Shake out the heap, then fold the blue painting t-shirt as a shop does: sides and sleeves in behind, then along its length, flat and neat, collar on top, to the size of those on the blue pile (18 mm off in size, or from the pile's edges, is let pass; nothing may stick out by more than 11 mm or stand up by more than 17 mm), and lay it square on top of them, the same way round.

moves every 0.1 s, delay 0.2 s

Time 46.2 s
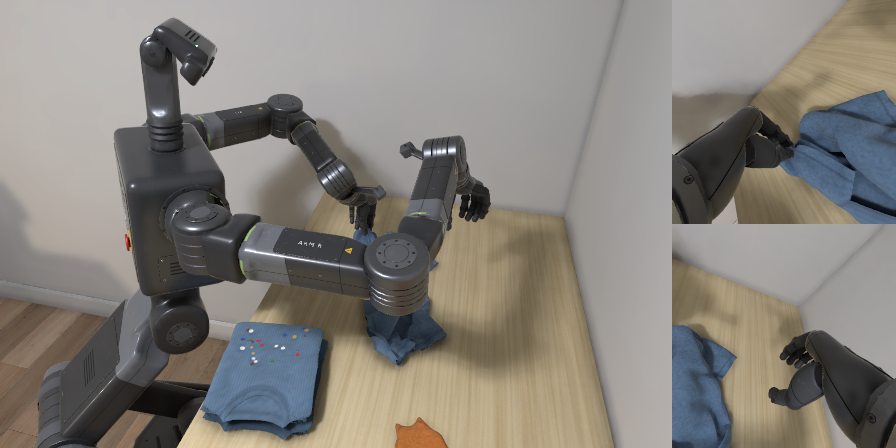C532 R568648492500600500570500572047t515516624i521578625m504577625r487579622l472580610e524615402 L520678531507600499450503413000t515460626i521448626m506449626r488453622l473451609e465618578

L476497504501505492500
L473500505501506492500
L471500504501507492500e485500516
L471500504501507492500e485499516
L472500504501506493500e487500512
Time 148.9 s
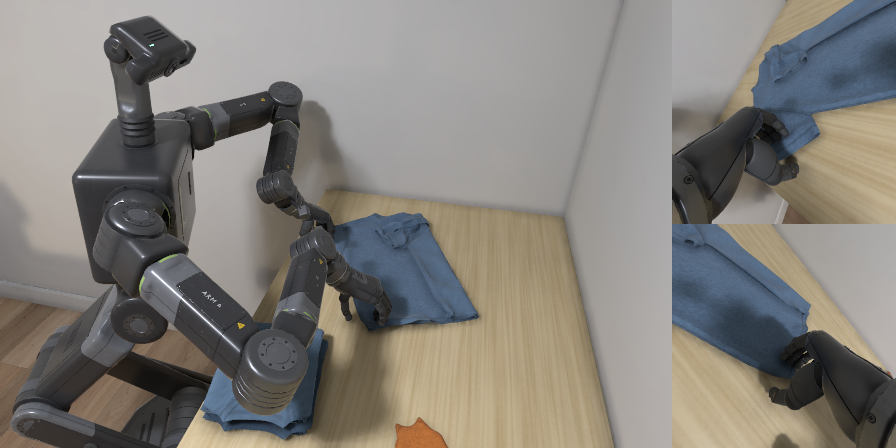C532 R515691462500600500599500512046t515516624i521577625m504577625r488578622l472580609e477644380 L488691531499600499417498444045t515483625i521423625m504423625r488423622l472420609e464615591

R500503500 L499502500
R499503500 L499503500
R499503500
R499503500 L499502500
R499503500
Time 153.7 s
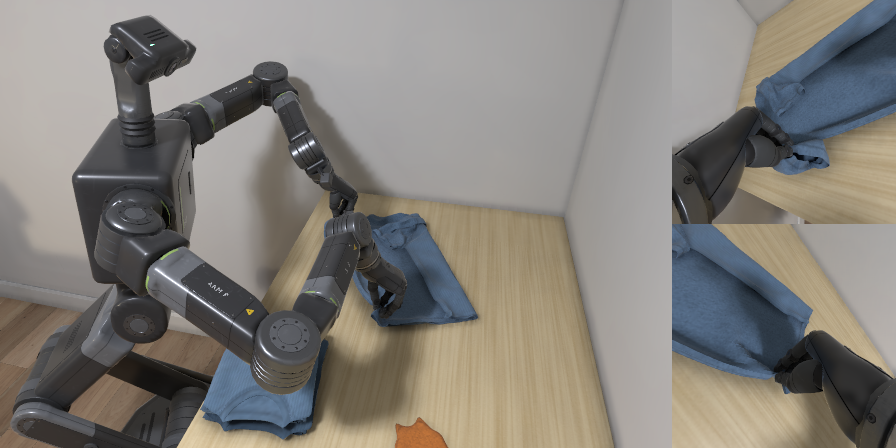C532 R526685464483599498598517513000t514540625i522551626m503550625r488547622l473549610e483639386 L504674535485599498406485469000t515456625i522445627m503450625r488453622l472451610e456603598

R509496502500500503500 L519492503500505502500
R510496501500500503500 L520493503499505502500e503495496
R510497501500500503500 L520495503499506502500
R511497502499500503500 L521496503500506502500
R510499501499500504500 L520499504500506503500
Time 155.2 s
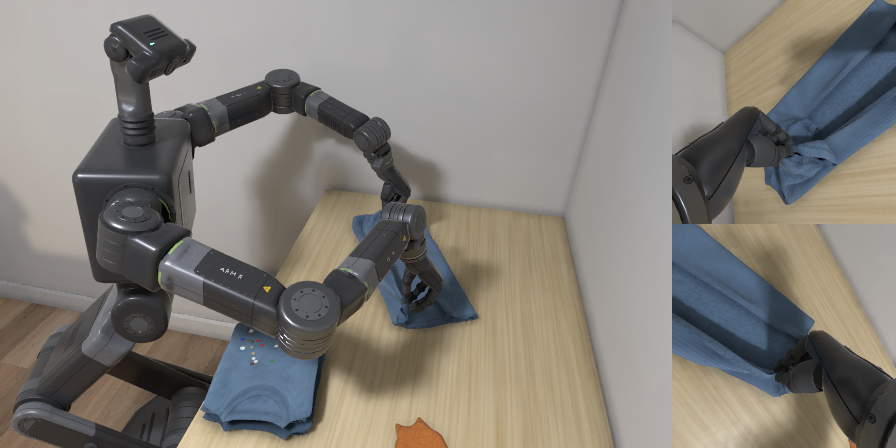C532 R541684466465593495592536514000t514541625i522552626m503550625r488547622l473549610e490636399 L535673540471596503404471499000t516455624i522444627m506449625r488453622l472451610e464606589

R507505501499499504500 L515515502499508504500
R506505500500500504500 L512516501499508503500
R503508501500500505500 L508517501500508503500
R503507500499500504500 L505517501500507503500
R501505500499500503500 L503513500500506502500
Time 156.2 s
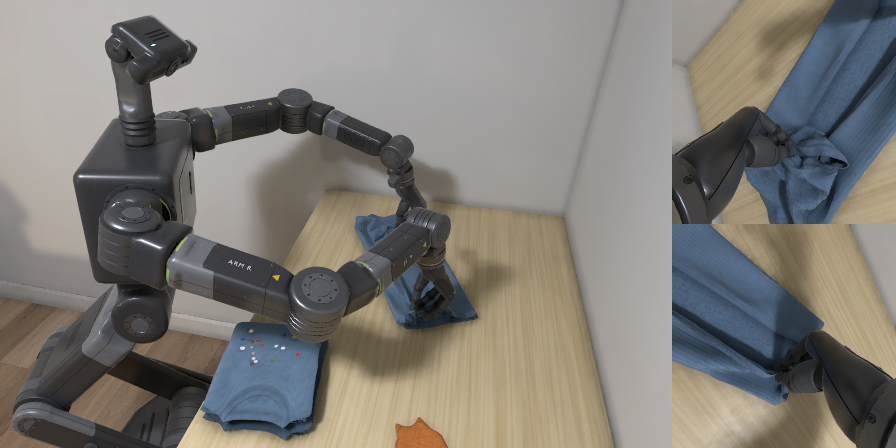C532 R546689467453588492587547513000t514541625i522552626m503550625r488547622l473549610e493636408 L544687542463593508409463520000t516455625i522444627m506449625r488453622l472451610e472616580

hold
hold
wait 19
R499499500500500501500 L500496500501501501500
R500498500500500502500 L502493501501501502500
R501497500500500502500 L504491501501501503500
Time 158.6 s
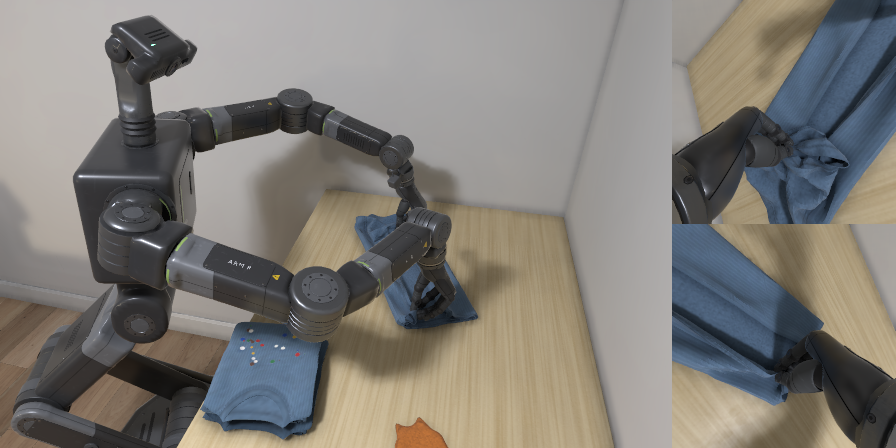C532 R546689466453588492587547513000t514541625i522552626m503550625r488547622l473549610e493636409 L544687542463593508409462520000t516456625i522444627m506449625r488453622l472451610e472616580

R501497499500500503500 L506490501501501503500
R501497499500500504500 L507491501501502503500
R501498499500500504500 L508492501501502504500
R502498499500500504500 L508496502501502504500
R502499499499500504500 L508499501501502504500
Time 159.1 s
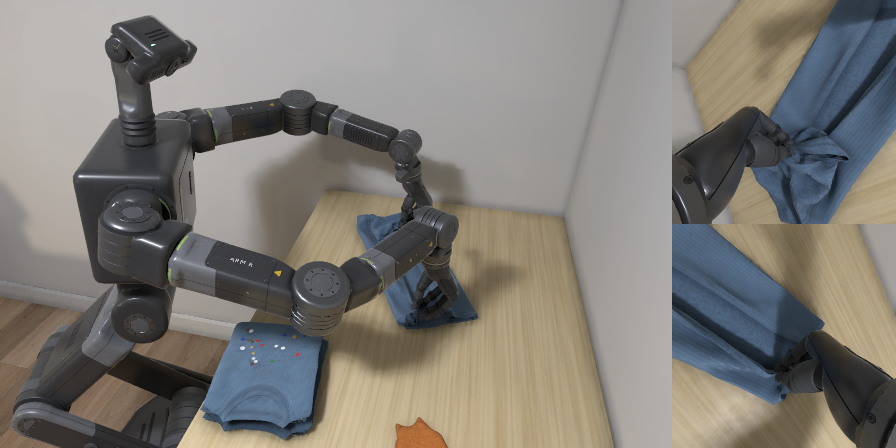C532 R547688466448585492584552513000t514541625i522552626m503550625r488547622l473549610e493635411 L547683542459590511412457521000t516456625i522444627m506449625r488453622l472451610e475615575

R501499500499500504500 L507502501501502504500
R500500500499500503500 L506503500501502504500
R500500499500500502500 L504503500501502503500
R500500500500500502500 L503502499
L501501500501501500500
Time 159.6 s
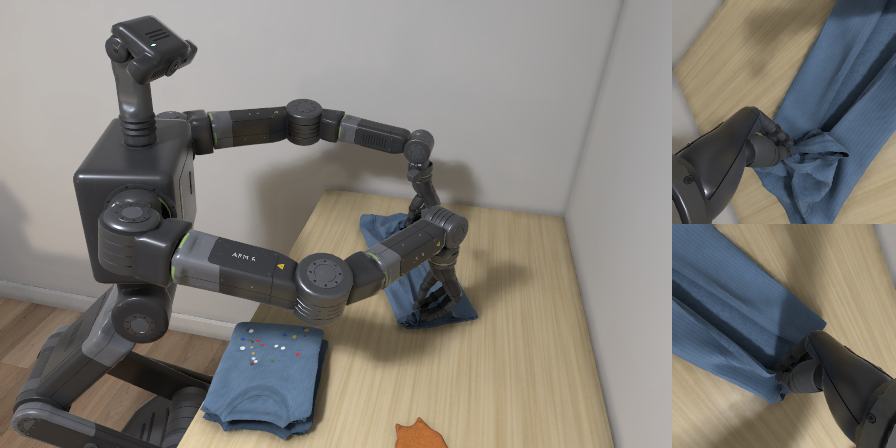C532 R548688466443581492580558513000t514541625i522552626m503550625r488547622l473549610e494634416 L552684543452587514417450524000t516456625i522444627m506449625r488453622l472451610e480619562

R499499500
hold
L498499499500500500500
hold
hold
hold
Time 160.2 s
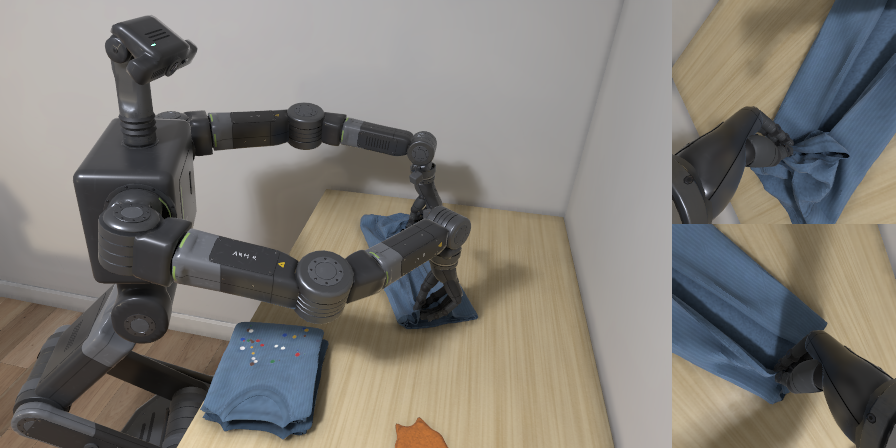C532 R548689466442581491580559513000t514541625i522552626m503550625r488547622l473549610e495634417 L552684543452586515417450524000t516456625i522444627m506449625r488453622l472451610e480619560

R499499500
L498498500
hold
L498498500
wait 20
L497501500
R499498499 L496502500499500499500
L496503500499500498500
R498498498 L496503500499499498500
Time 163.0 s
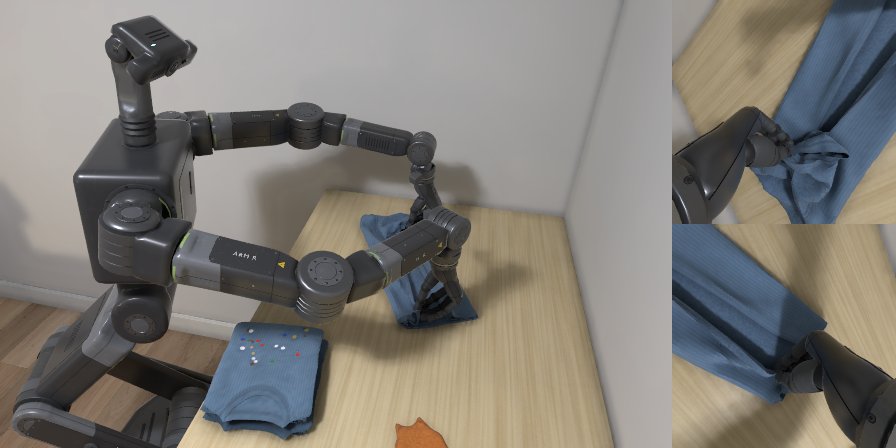C532 R548689466442581492580559513000t514541625i522552626m503550625r488547622l473549610e495634417 L552685543452586515417450524000t516456625i522444627m506449625r488453622l472451610e480619561

L496504500499499498500
L496503500499500498500
L497501500
hold
L499499500
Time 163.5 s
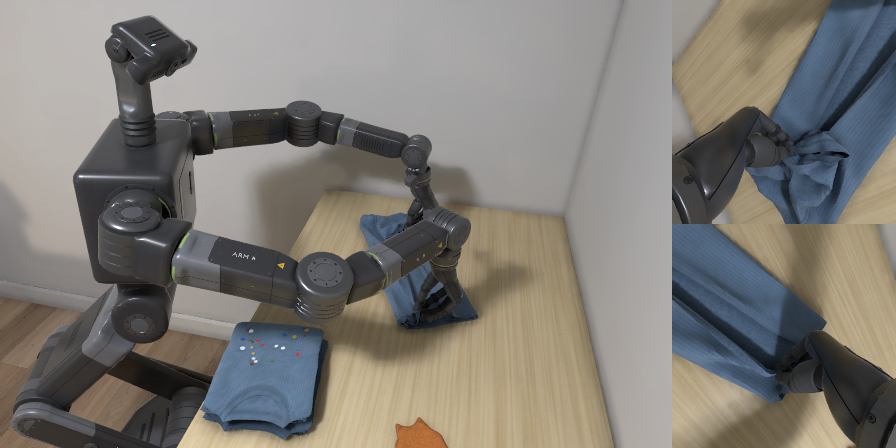C532 R548688466442581492580559513000t514541625i522552626m503550625r488547622l473549610e495634416 L550687543455588513415453525000t516456625i522444627m506449625r488453622l472451610e479620566

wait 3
Rt506538479i496478489m502491495r500501500 Lt504465480i497525488r500499500l500499500
Rt504524488i498488494m502498497r499506500l499505500 Lt502479489i498515493m498502497r499493500l499495500
Rt501501497i498504498m501509499r500513500l498512501 Lt500503498i499496499m498490499r499485500l498484501
Rt500487500i499512499m501512500r500516501l499516500 Lt499518500i499488499m499485500r500483500l499482501
Rt501485500i498513499m500513500r501509500 Lt499520500i499487499m500485501r501489500l501488500
Rt501485501i499511500m500508501r500507500l501505499 Lt499516501i500491499m500492501r501493500l501494499
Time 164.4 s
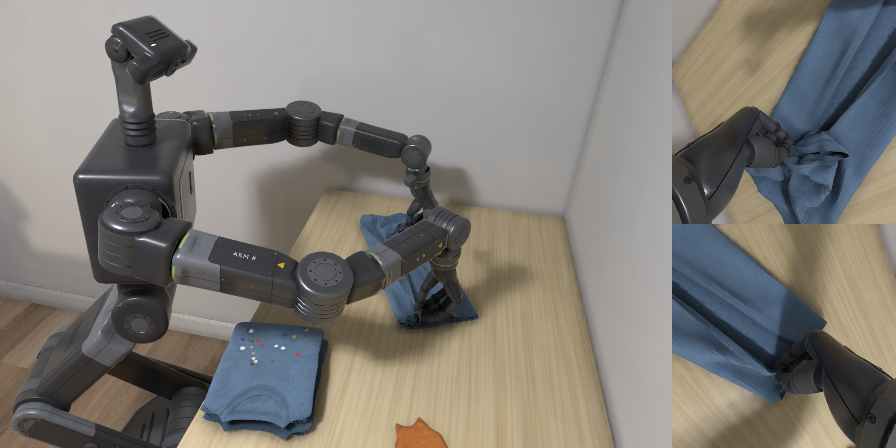C532 R548688466442581492580559513000t514542624i522554626m504554624r487553622l472555610e495634417 L551687543455588513415453525000t516456624i522443627m504446624r487446622l471444610e478620566

Rt500495500i500504500r500504499l501504499 Lt500505500i500498499r500496500l501497499
Ri500500501m500500501 Li500501500l501498499
Rt500502500i500498500m500499500 Lm500501500
hold
hold
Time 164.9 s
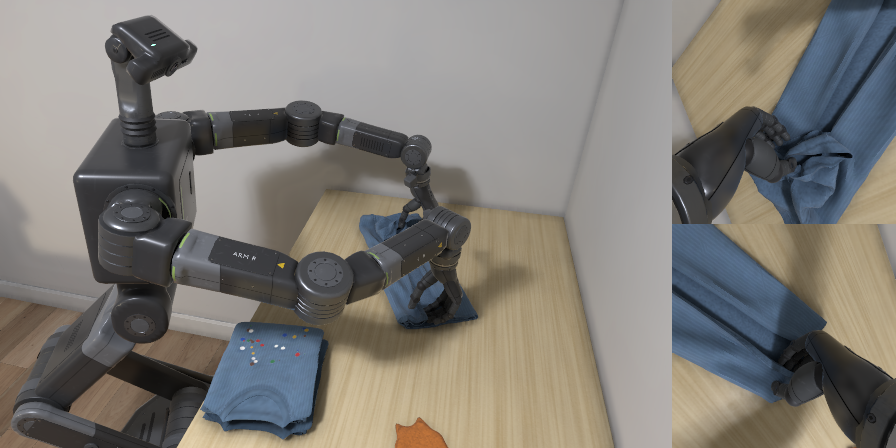C532 R548688466442581492580559513025t515527624i521567626m504566626r488566621l472568609e495634417 L551687543455588513415453525027t515474624i521432625m504432625r487432622l472431609e478620566

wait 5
R501499498500500497500 L500498500500500498500
R504498496501500494500 L502498501499500496500
R507498495501500489500 L504497501499499494500e497495506
R510497495501500486500 L504495501498499492500
R512496495502500485500 L502490501498497489500
R513495495502500485500 L500487502497494487500
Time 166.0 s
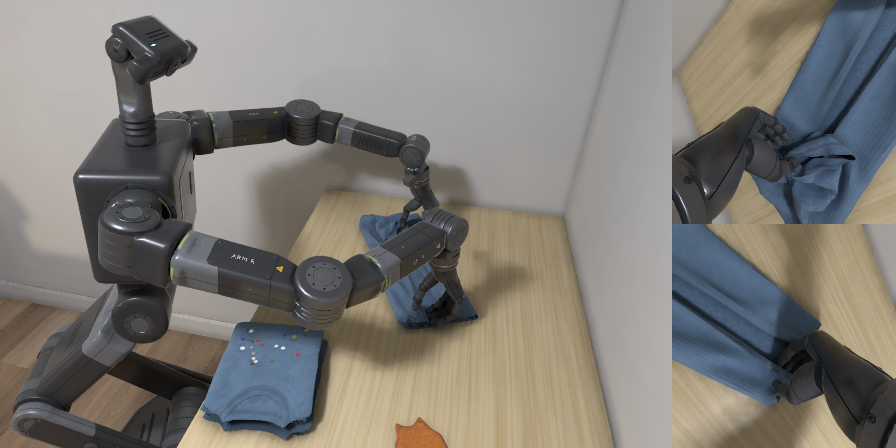C532 R550689464450586492585550513023t515528624i521566625m504566625r488566621l472568609e493635411 L552687543460591512412458525026t515474624i521433625m504433625r487432622l473430609e477618570

R511492498502500486500 L498483501497492487500
R507490500502500487500 L497483500497492488500
R503489499502500489500 L497483500498494491500
R499489499501500492500e497496488 L496485500498495494500
R498488499501500494500 L496486500499495496500
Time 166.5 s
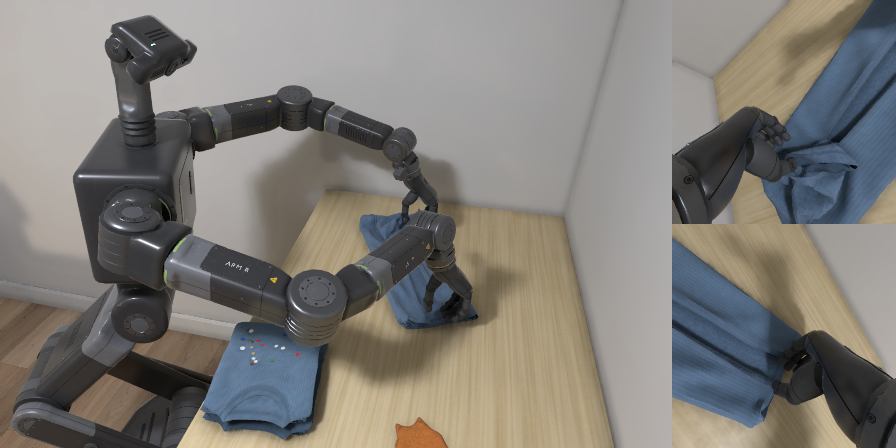C532 R557686463473596495595527515023t515528624i521566625m504566625r488566621l472568609e491635403 L553680543479598504404479516026t515474624i521433625m504433625r487432622l473430609e470612582

R498487499501500494500 L495487501500495496500
R497486499501500494500 L493487501500496496500
R497485499501500494500 L492486501499496496500
R496483498501500494500 L490487501500496496500
R496483498501500494500 L490488501500495496500
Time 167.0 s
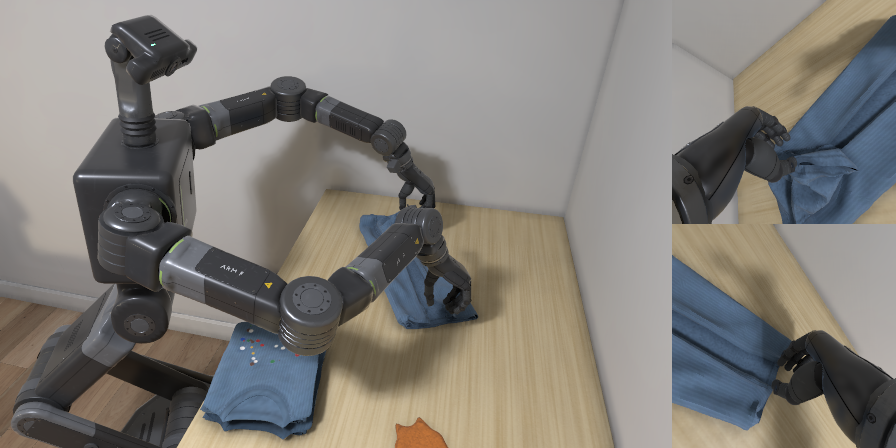C532 R557681463483599497597517515023t515528624i521566625m504566625r488566621l472568609e490634399 L552674543486599502401486509026t515474624i521433625m504433625r487432622l473430609e468609586

R495482497501500494500 L488489501500495497500
R494481497501500494500 L487490502499495497500e491491509
R494481496501500494500 L487491502499496497500
R494482496501500495500 L488492501500497497500
R494486496501500497500 L490494501500497498500
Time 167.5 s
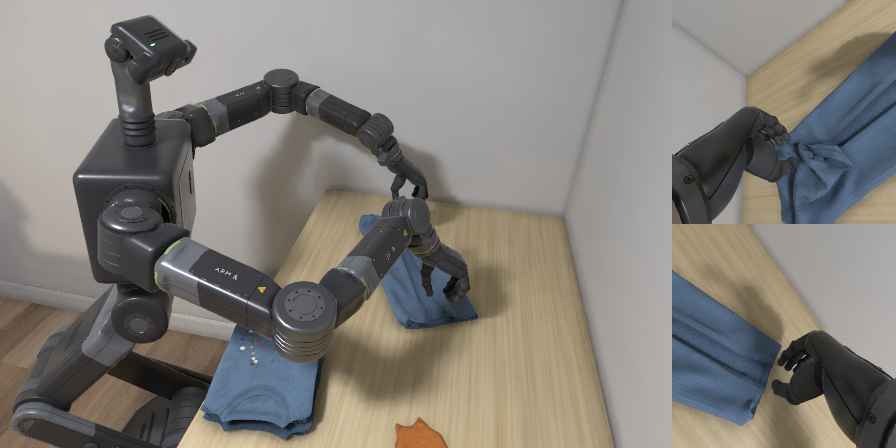C532 R555673462494600499599506515023t515528624i521566625m504566625r488566621l472568609e488632393 L547669544493600500400493501026t515474624i521433625m504433625r487432622l473430609e463605591

R495489497500500498500 L493496501500498498500
R497494498500500499500 L496498501
hold
hold
hold
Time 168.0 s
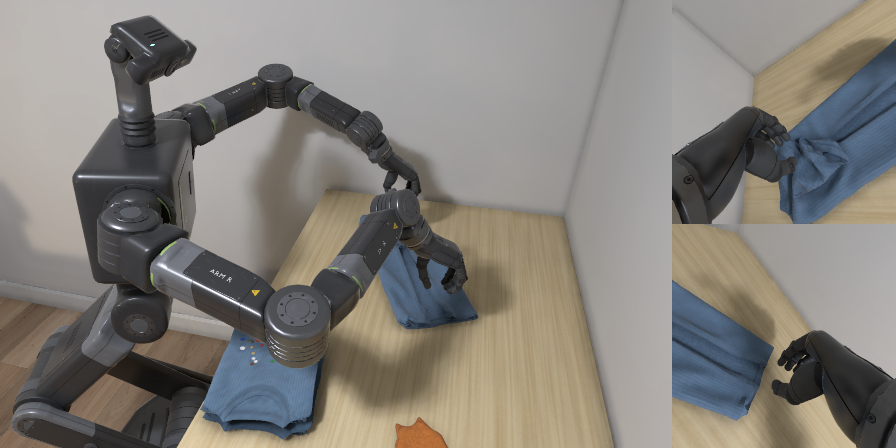C532 R553666460500600499599500515023t515528624i521566625m504566625r488566621l472568609e487630390 L543667545497600500400497497026t515474624i521433625m504433625r487432622l473430609e460604594

R498499500500497499500t500494500i500506500m500506500r500506500l500506500 L498499498t500506500i500494500m500493500r500494500l500493500
R497499500500494499500t500488500i500512500m500512500r500512500l500512500 L497499498500499500500t500507500i500492500m500492500r500492500l500492500
R497500499500490500500l500509500 L496500497i500494500
R496500499500487500500l500506500 L496501496
R495501498500484500500l500502500e495498491 L496502495500499499500
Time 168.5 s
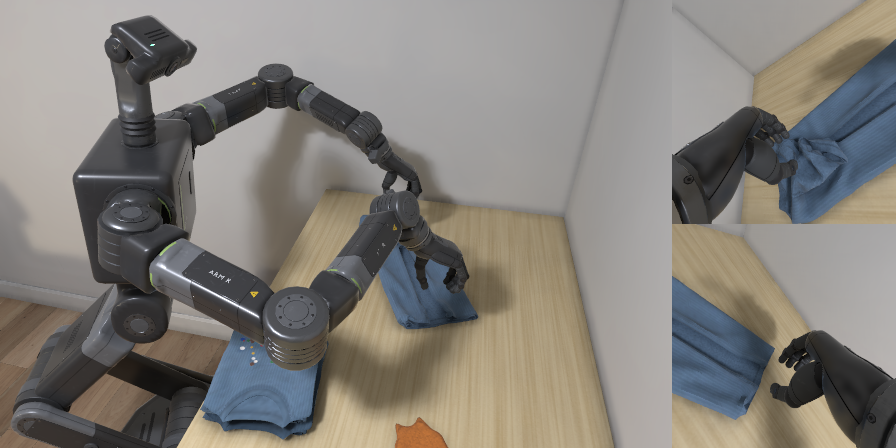C532 R553667460500600500598500521039t515520624i521574625m504574625r488575621l472577609e486630389 L543667544497600500400497496038t515480624i521426625m504426625r487426622l472424609e460604594

R494501498500483500500e494497489 L496502495
R494500498500482500500 L496501495
R494501498500482500500 L495502494501499500500
R495500498501482500500 L496501494
R495501498501482500500 L496502494500499500500
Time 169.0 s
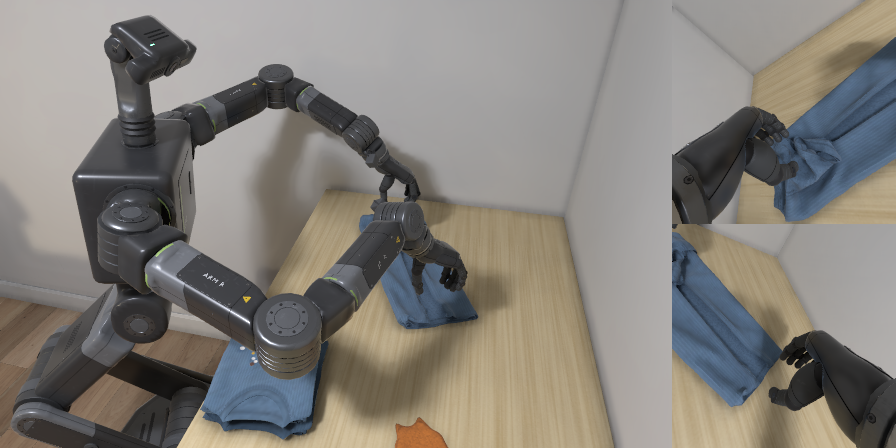C532 R551667459500600499586500551047t515516624i521577625m504578625r488578621l472580609e483630384 L541668542497600500400497494041t515481624i521425625m504425625r487424622l472423609e460604594

R495500498500482500500 L496502495500499499500
R494500499500482500500 L495502495500498499500
R494500498500482500500 L495501496
R494501498500482500500 L495501495
R495501498500483500500 L496502495500499500500
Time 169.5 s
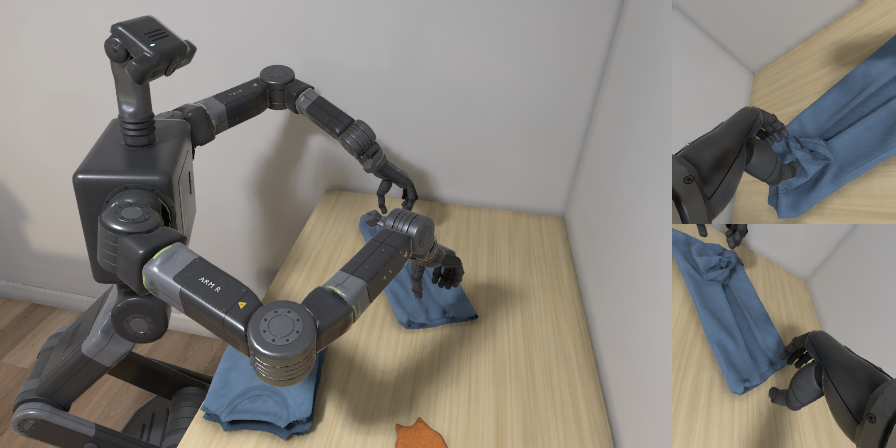C532 R548668459500600500566500575047t515516624i521578625m504578625r488578621l472580609e482631382 L539670539498600500400498492041t515481624i521425625m504425625r487424622l472423609e461604593

R495501498500482500500 L495502494
R495501498500482500500 L495502495500499499500
R494500499500482499500 L495501495500499499500
R494501499500482500500 L496501496
R494501499500482500500 L496501495500499500500
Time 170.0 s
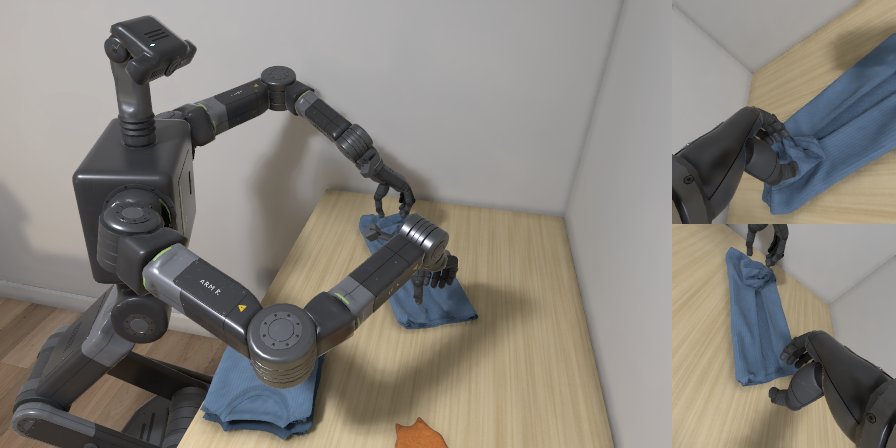C532 R546669458500600500539500592047t515516624i521578625m504578625r488578621l472580609e482633382 L537671536499600500400499490041t515481624i521425625m504425625r487424622l472423609e462605593

R495501499500482500500 L496502495
R495501498500483500500 L496502494500499499500
R495501499500484500500e505498507 L496501495500499499500
R495500499500486500500 L496501496
R496499499500488500500 L496500497500499500500
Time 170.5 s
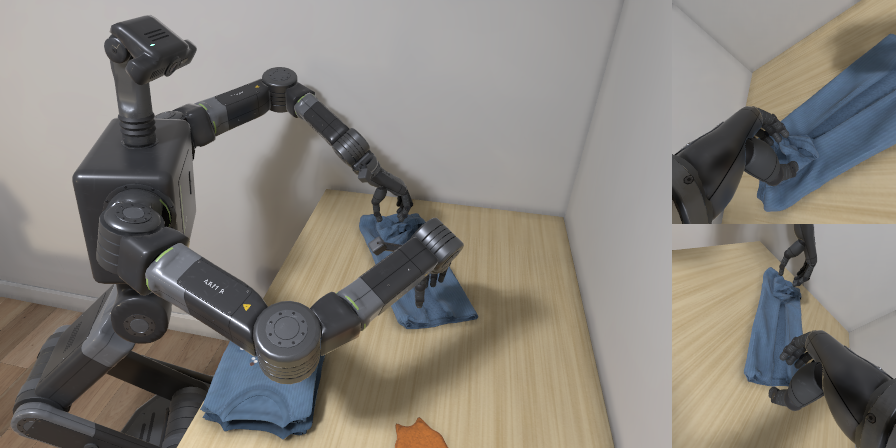C532 R544670457500600501509499600047t515516624i521578625m504578625r488578621l472580609e484633386 L536672534500600500401500489041t515481624i521425625m504425625r487424622l472423609e462606592

R497499499500491500500 L497500498
hold
R498499500
L499499500
hold
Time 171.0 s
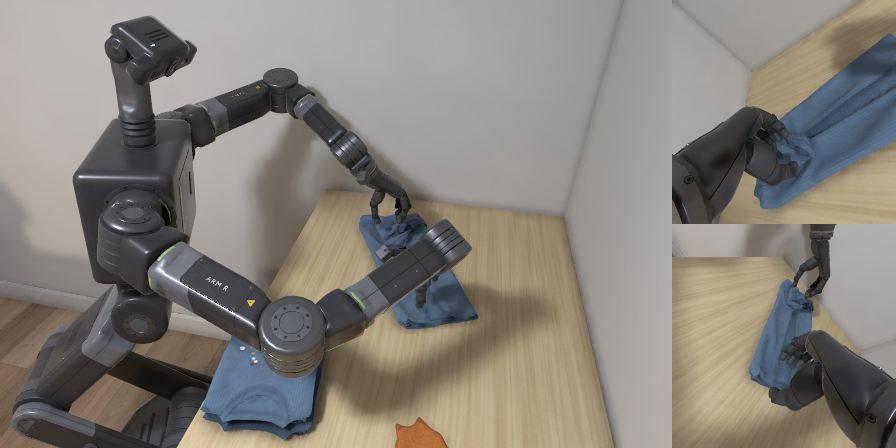C532 R543670457500600501496499600047t515516624i521578625m504578625r488578621l472580609e485633387 L535673533500600500401500488041t515481624i521425625m504425625r487424622l472423609e463606591

hold
L499502499t500498500i500502500m500501500r500503500l500503500e502498497
L498505497t501488498i500506499m500503499
L498508496500500501500t500497500i500502500m500501500
L497512495500500502500t500489498i500506499m500504499
L498515495499500502500t499505501i500499500m500501500
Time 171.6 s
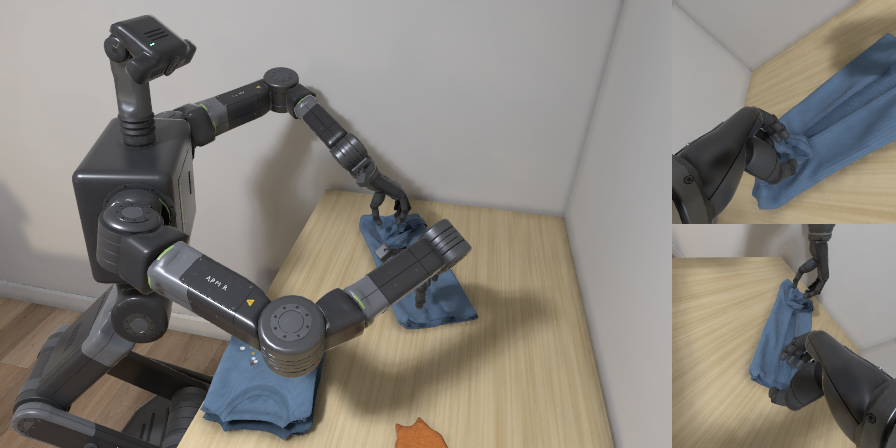C532 R543670457500600501496499600047t515516624i521578625m504578625r488578621l472580609e485633387 L535674532500600500401500488031t516475623i521429625m504427625r487427622l472425609e463605591

L498516495499500502500
L498516497499500502500m500499501
L498516499500500502500
L499515500
L499514500
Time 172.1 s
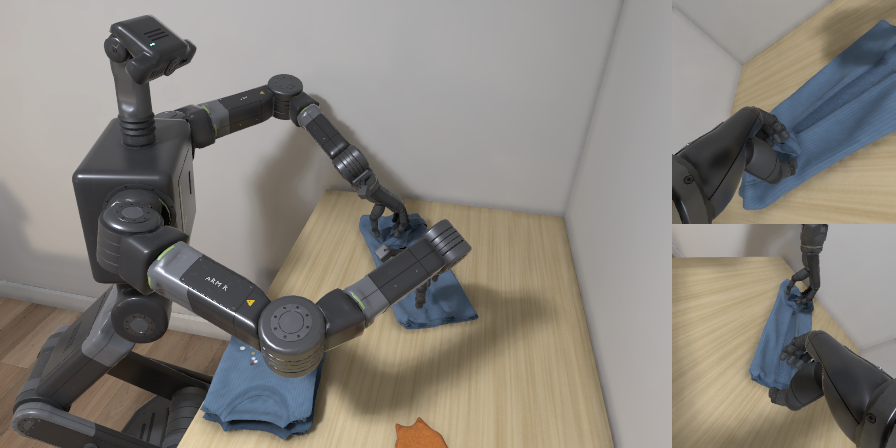C532 R543671457500600501496499600047t515516624i521578625m504578625r488578621l472580609e485633387 L534683530495600499401495488035t515478624i521428625m504428625r487427622l472425609e466610588

L499511500
L499508500
Le501500499
hold
hold
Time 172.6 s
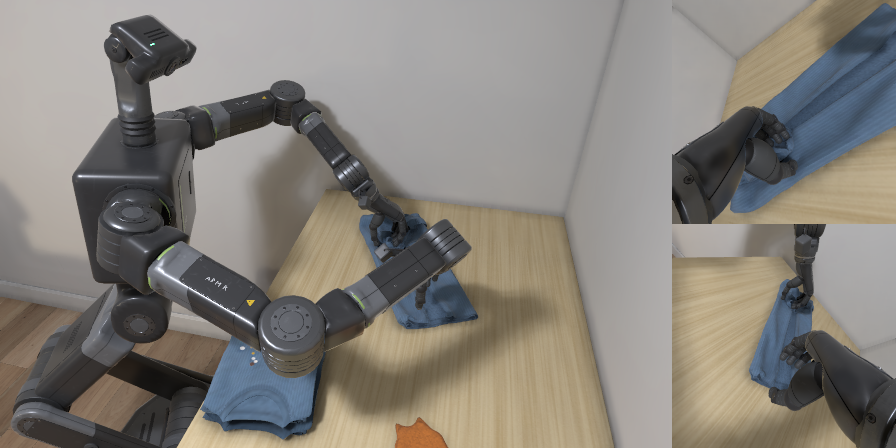C532 R543670457500600501496499600047t515516624i521578625m504578625r488578621l472580609e485633387 L534689530495600500401495488035t515479624i521428625m504428625r487427622l472425609e466613588

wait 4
L500500501
hold
hold
hold
Lt500495501i500504501m500505500r500506500l500505500
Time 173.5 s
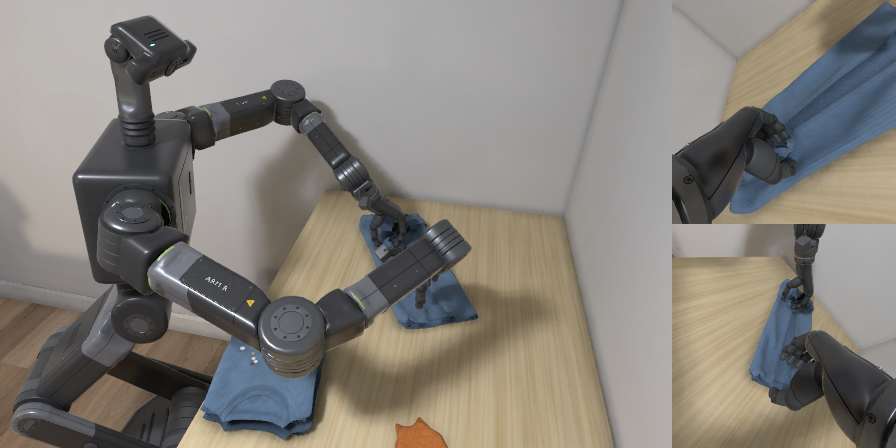C532 R543670457500600501497499600047t515516624i521578625m504578625r488578621l472580609e485633387 L534689530495600499401495488035t515479624i521428625m504428625r487427622l472425609e467613588

hold
Lt500495500i500505500m500506500r500506500l500505500
Lt500494500i500507500m500506500r500506500l500505500
Lt500494500i500507500m500506500r500506500l500505500
Lt500495500i500506500m500506500r500506500l500505500
Lt500494500i500507500m500506500r500506500l500505500
